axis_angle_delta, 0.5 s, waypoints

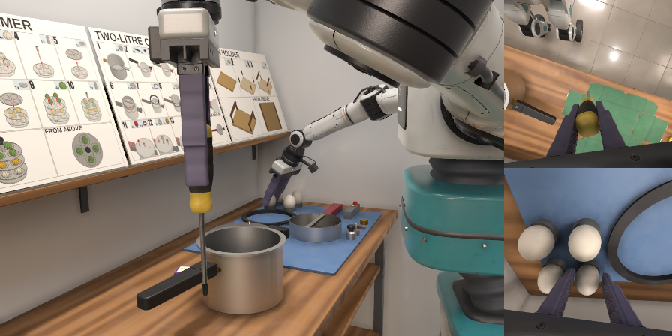R 537 -706 41, 46 -19 -87, 37 93 0, 49. L 382 330 328, 0 0 -100, -26 97 0, 29. Base. Camera 194 789 412, 26 -95 -16, -97 -26 -3

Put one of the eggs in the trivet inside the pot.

right position: 0.0 0.0 -0.1; gripper: 4.0
left position: 0.0 0.0 0.1; gripper: 0.0
base: 0.0 0.0 0.0
